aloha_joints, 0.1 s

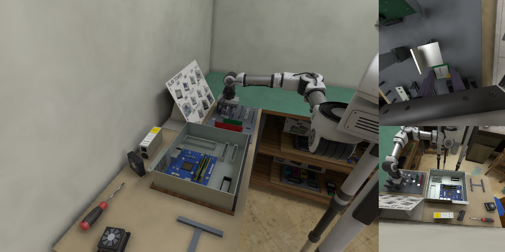R joints 68 98 -96 90 -82 84 -90, 754 -217 14, 0 0 -100, 93 37 0, 34. Torso joints 556. Base. Camera 228 666 623, 56 -61 -56, -73 -68 0
[1.180, 1.704, -1.684, 1.574, -1.438, 1.459, -1.573, 0.31, 0.556, 0.000, 0.000, 0.000]

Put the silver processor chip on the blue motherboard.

[1.179, 1.704, -1.684, 1.574, -1.438, 1.459, -1.573, 0.00, 0.556, 0.000, 0.000, 0.000]
